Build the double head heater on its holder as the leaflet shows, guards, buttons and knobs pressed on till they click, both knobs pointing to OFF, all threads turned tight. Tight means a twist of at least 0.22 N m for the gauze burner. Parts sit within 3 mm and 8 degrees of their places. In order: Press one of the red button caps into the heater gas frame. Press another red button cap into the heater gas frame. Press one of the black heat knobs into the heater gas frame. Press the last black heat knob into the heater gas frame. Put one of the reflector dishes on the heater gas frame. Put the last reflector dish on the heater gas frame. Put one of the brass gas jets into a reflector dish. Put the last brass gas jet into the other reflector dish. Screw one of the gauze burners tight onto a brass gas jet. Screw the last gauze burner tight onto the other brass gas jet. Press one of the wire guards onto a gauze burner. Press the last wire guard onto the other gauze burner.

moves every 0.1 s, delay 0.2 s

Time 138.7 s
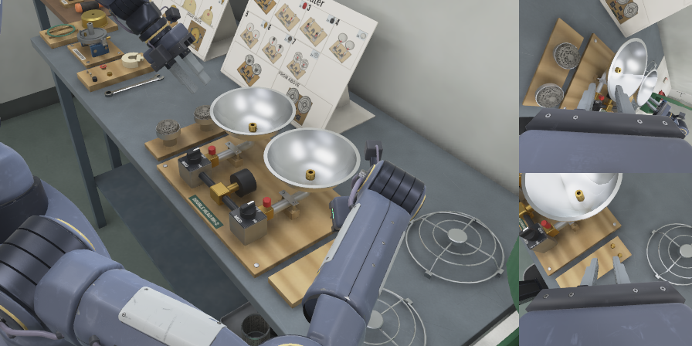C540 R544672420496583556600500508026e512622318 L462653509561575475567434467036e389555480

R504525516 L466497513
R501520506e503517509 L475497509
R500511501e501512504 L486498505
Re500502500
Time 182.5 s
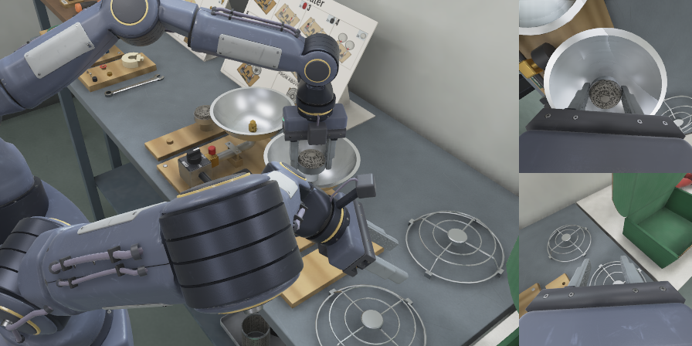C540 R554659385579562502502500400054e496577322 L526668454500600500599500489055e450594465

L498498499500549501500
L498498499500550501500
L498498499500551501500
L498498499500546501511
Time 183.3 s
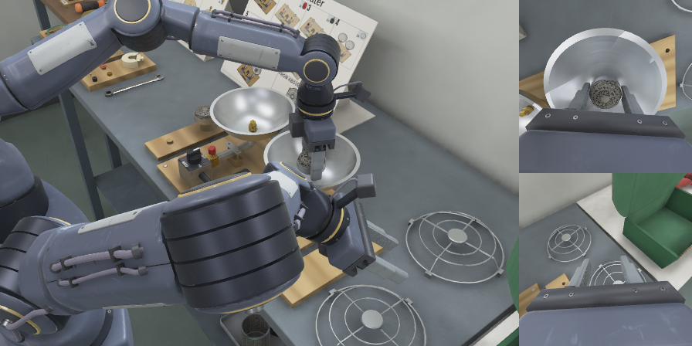C540 R554659385579562502502500400054e496577322 L526669453500600500515500401055e450597467

hold
hold
hold
hold
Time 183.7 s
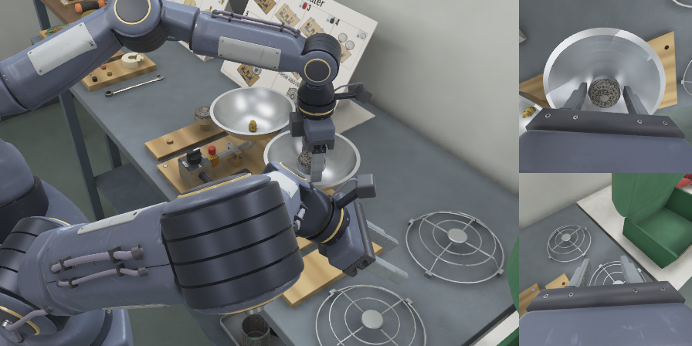C540 R554659385579562502502500400054e496577322 L526668453499600500515500401066e450598467

L498499500501478499500
L498499500501457499500e500499499
L498499500500449500500
L498500500499448500500
L499499500500448499500
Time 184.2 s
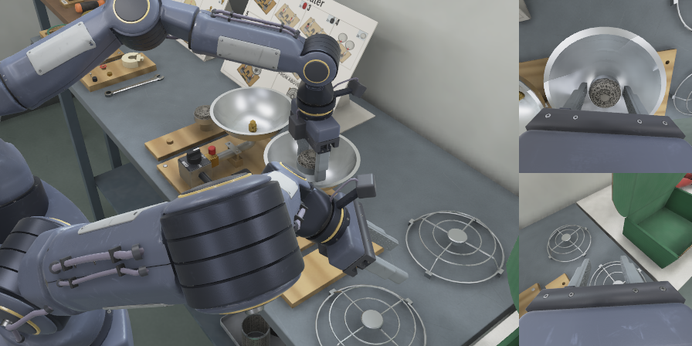C540 R554659385579562502502500400054e496577322 L526668453500600501554501416066e450597467

L499499500500449499500
L499499500500448500500
L498499501500448500500
L498499500500448500500
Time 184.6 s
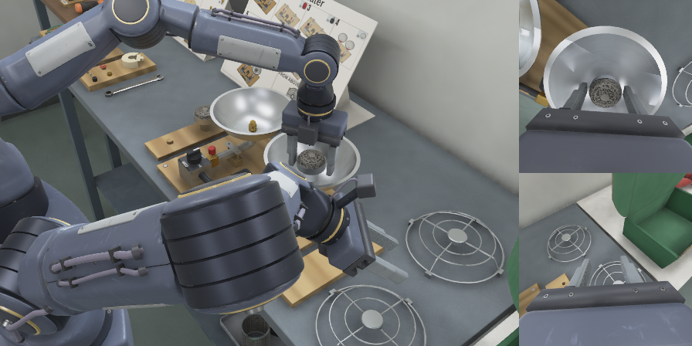C540 R554659385579562502502500400054e496577322 L526668453500600500598500479066e450595464

L498499500500449499500
L499499500500449499500
L498499500500449500500
L498499500500449500500
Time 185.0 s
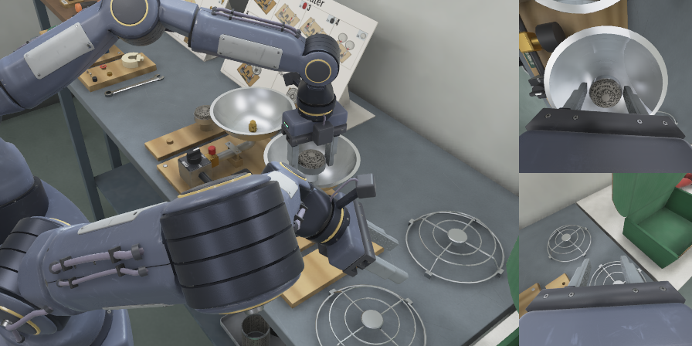C540 R554659385579562502502500400054e496577322 L526668453500600500584499555066e450592462

L499499501500448500500
L499499500500449500500
L498499500500448499500e501498496
L498499500500448499500
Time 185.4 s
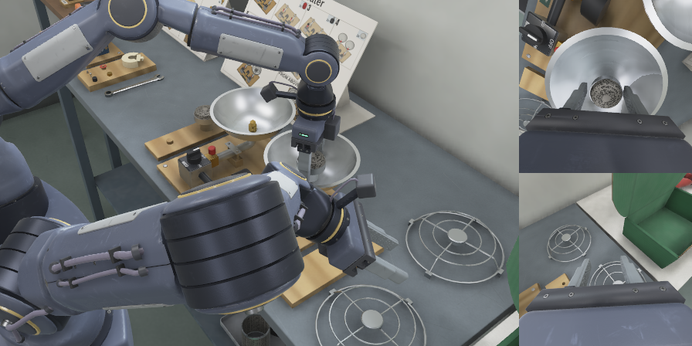C540 R554659385579562502502500400054e496577322 L526668453500600500521500598066e450591458

L498499501500448500500
L499499500500449500500
L499499500500449499500
L498499500500448499500
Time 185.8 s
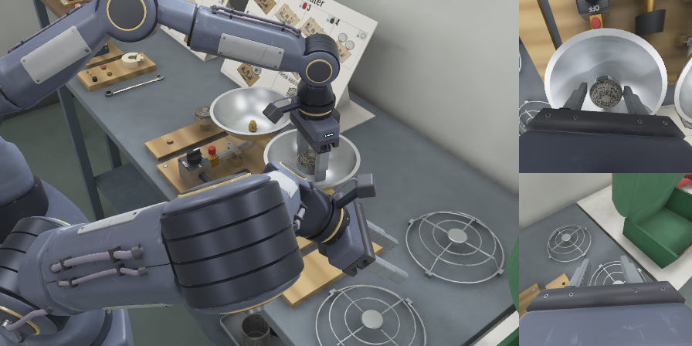C540 R554659385579562502502500400054e496577322 L526668453500600501446499584066e450589455

L498499500500448499500
L499499500500448500500
L499499500500448500500
L498499501500449499500
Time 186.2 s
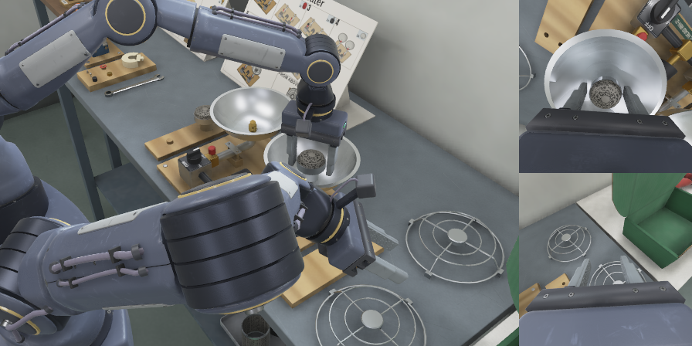C540 R554659385579562502502500400054e496577322 L526668453500600501402500520066e451588451

L498499500500448499500
L498499500500448499500
L499499500500448500500
L499499500500449500500e502502495
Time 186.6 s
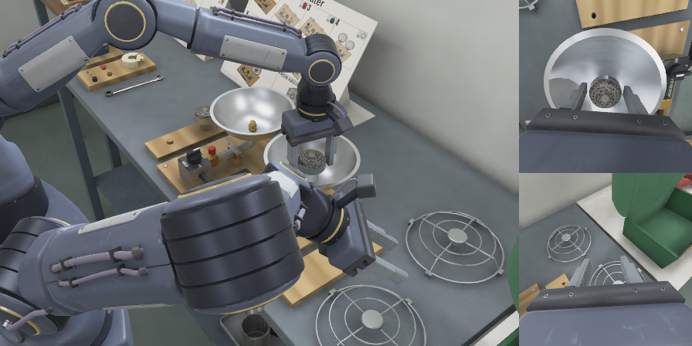C540 R554659385579562502502500400054e496577322 L526668453500600501417500445066e451587448

L498500500500452499500
L498500501500470499500
hold
hold
